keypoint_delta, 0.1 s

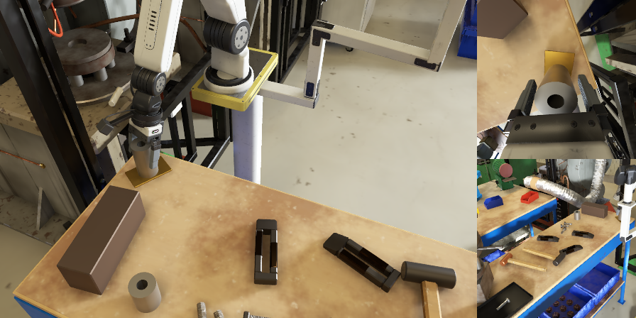R -235 665 674, -20 95 -22, -73 0 68, 68. Camera 726, -1 71 70, 100 2 0

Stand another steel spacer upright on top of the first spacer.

R501501501
